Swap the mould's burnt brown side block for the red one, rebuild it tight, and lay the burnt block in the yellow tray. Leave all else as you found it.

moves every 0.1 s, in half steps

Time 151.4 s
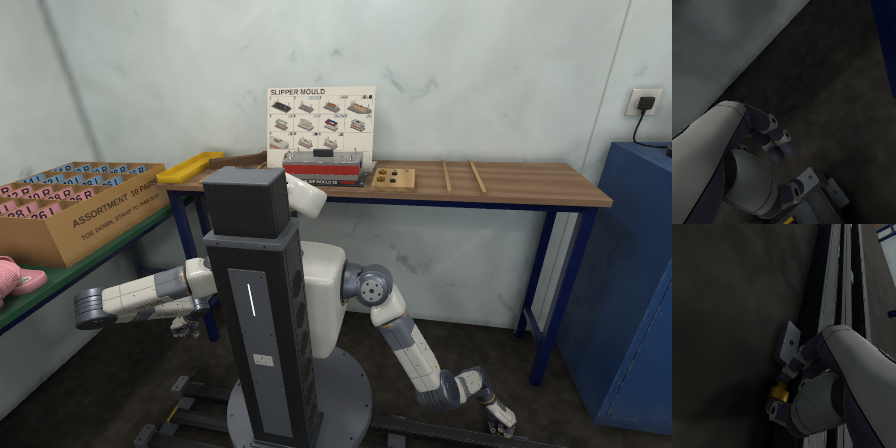C527 R630811437490595471594500467007t515531624i515563625m507544567r490540560l479540554e562718410 L349749499500600500593500464026t515474624i524433625m506432625r490460566l479461560e332657432

R504472508
R505464510t501509498m500500497r500501498l500501498
R500460511
R496452511507498498500m500501498r499501498l500501498
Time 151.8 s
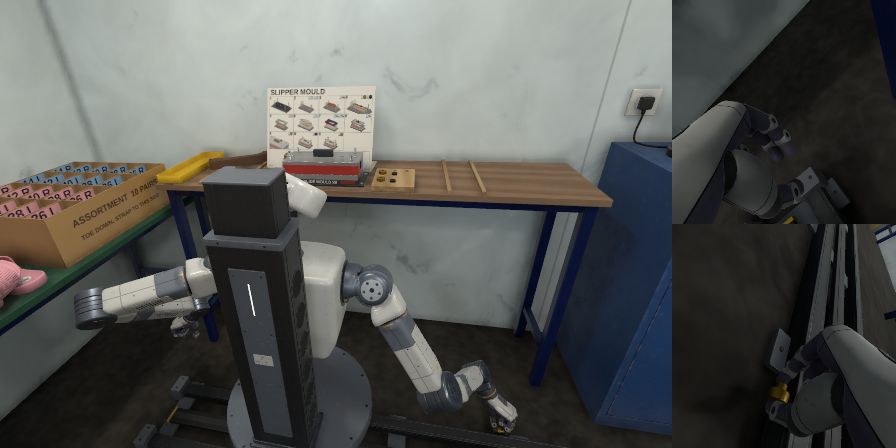C527 R631804438490595471594500467007t515531624i515563625m507544564r490541557l478541552e563716407 L349749499500600500593500464026t515474624i524433625m506432625r490460566l479461560e332657432

R490440511514494497500
R484422514524488494500e487462425
R479408516528486493500e481454417
R479402518528486493500e477454422
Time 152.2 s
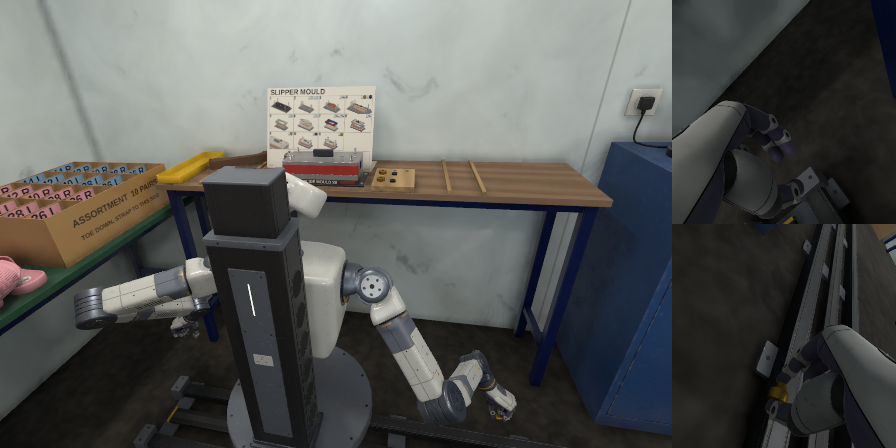C527 R628790442495599484596500473007t515531625i515563625m507545563r490542556l478542551e560709394 L349749499500600500593500464026t515474624i524433625m506432625r490460566l479461560e331656432

R479412516525488494500e475462435
R485430512521490495500e479470452
R488450509516492497500e484478467
R494474504509496499500e492488482
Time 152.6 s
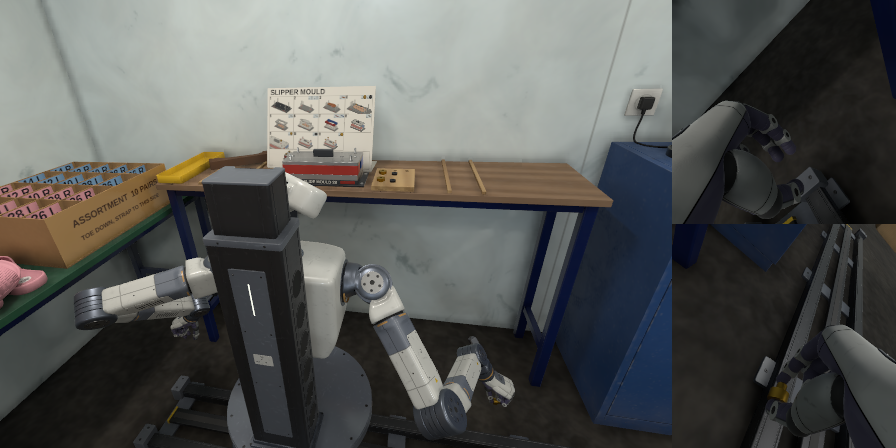C527 R625775445499600499598500480007t515531625i515563625m507545563r490542556l478542551e556703383 L349749499500600500593500464026t515474624i524433625m506432625r490460566l479461560e331657432

hold
hold
hold
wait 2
R499496502 L500496500
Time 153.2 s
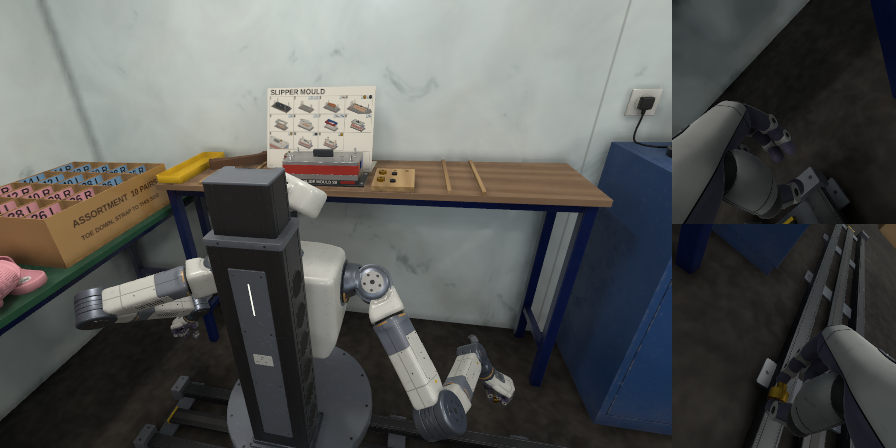C527 R625774445500600500598500481007t515531625i515563625m507545563r490542556l478542551e556703383 L349749499500600500593500464026t515474624i524433625m506432625r490460566l479461560e331657432

R500490500e500490500 L500490500e500492500
R500484500e500482500 L500484500e500484500
R500476500e500474500 L500478500e499476502
R500470500e500470500 L500470500e499470502
